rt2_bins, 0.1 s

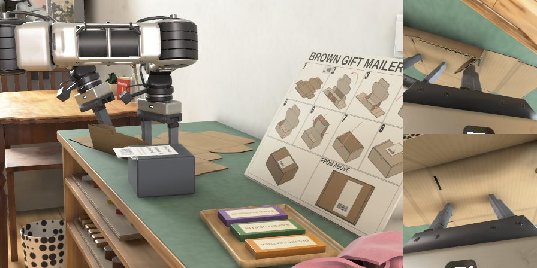R 456 -147 15, 1 0 -100, 1 100 0, 85. L 410 -7 38, 25 -30 -92, 11 95 -28, 0. Base. Camera -436 -1244 340, 67 71 -20, 73 -68 1

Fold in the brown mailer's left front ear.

0 128 128 128 128 128 128 58 123 122 126 133 131 130 255 128 128 128
